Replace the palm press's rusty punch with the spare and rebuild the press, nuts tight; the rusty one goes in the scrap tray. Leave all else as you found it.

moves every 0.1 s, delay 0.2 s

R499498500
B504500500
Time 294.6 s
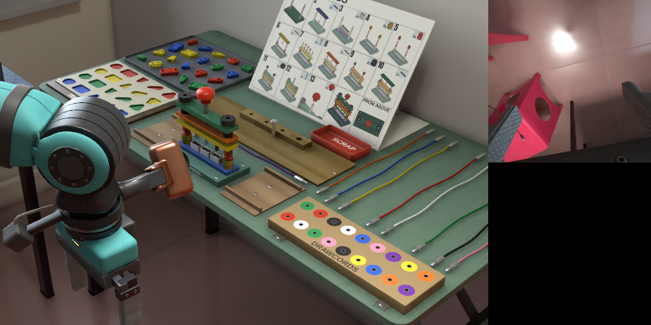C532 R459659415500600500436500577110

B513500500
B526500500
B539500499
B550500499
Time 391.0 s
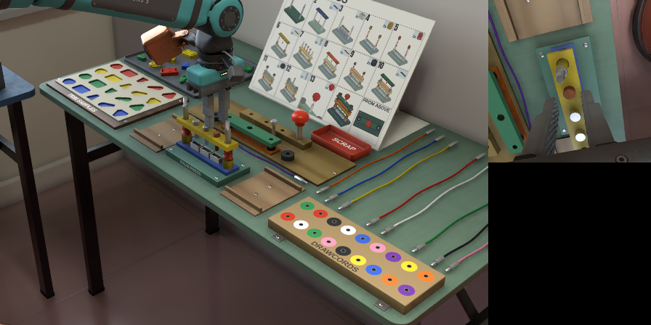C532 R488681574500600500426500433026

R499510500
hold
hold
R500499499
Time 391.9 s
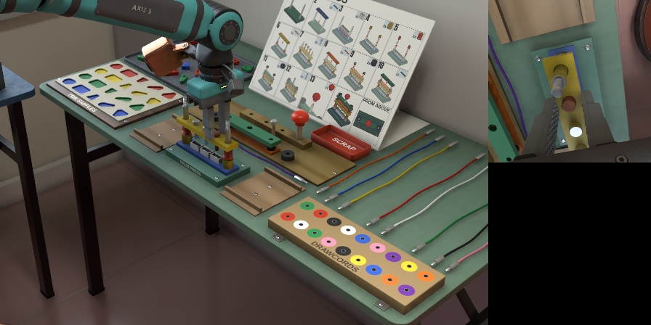C532 R488686574500600500426500433025

hold
R500498499500513500500
R500497499500535500500
R500495499500556499500
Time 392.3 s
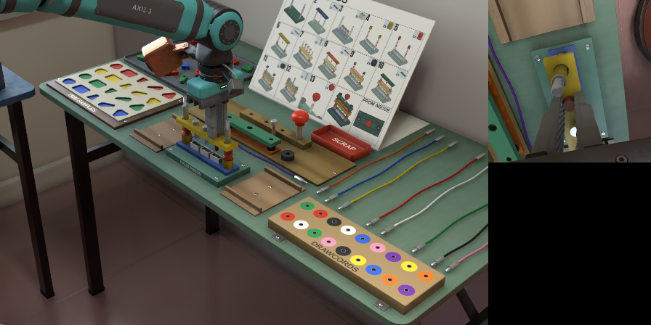C532 R488686574500600500424499435012

R499494500500568499500
R499493500500572499500
R499493500501573499500
R499493499501573499500
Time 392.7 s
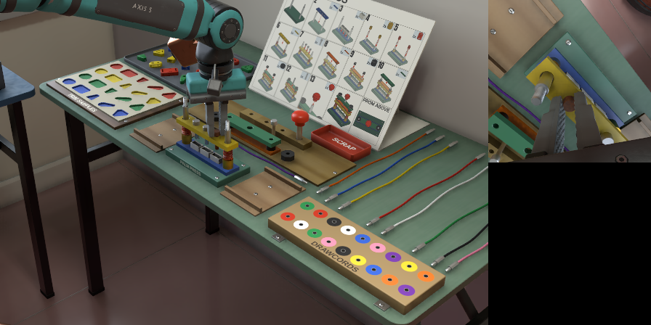C532 R488685574500600499400500498012

R499492499500573499500
R499492499500573499500
R500492500500573499500
R500493500500573499500
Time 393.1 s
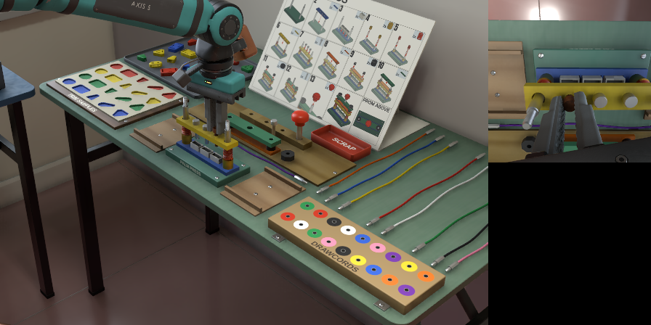C532 R488683574499600500431500573012

R499493499500573499500
R499494499500573500500
R499494499500573500500
R500495500499548500500
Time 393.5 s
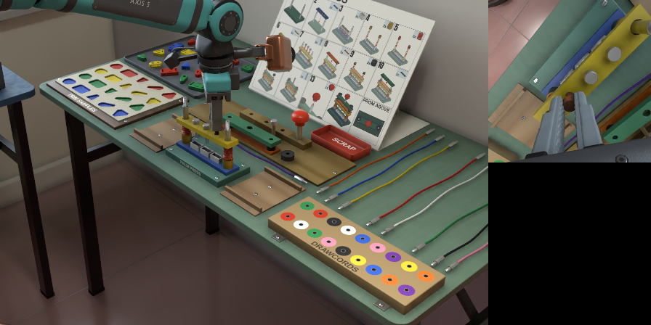C532 R488681574500600500508500600012

R499496500499504500500
R499496500499460500500
R499495499500436500500
R500493499500429500500
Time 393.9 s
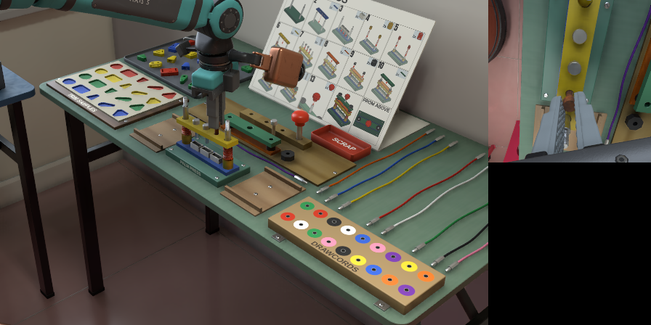C532 R488680574500600499532501595012

R500492499500428500500
R499492499500427500500
R499493499500427501500
R499494499500427501500
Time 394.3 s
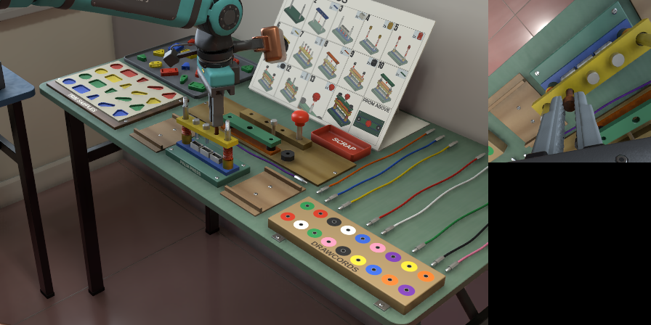C532 R488679574500600499452501588012

R500494499500427501500
R500494499500427501500
R500493499500427501500
R500493500500427501500
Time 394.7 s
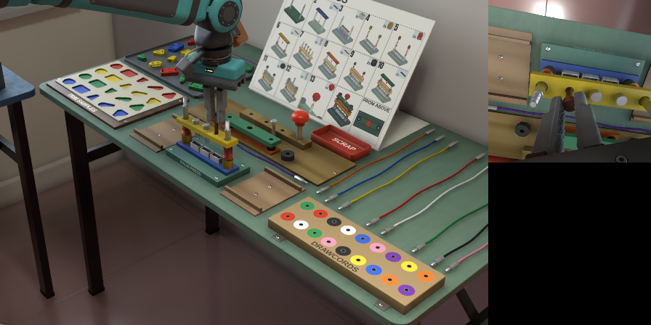C532 R488677574500600499403501523012

R499494500500427501500
R499495500500439501500
R499497499500461501500
hold
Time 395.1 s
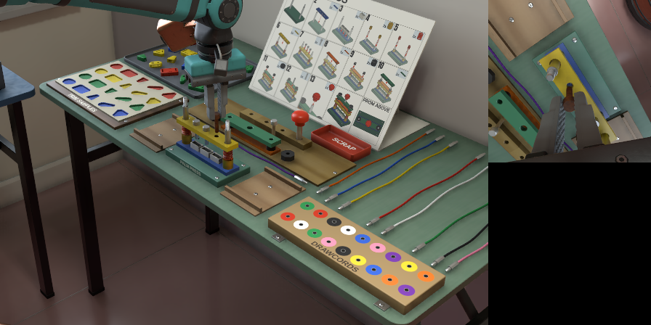C532 R488676574500600500416500445012

hold
hold
hold
R508497502501501500500
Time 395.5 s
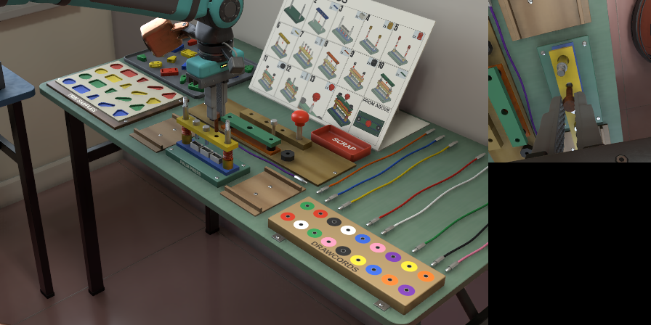C532 R488675574500600500426499433012

R519494506502502501500
R535492511504503503500
R547492516506503505500
R556495518508502507500
R560497519510501508500
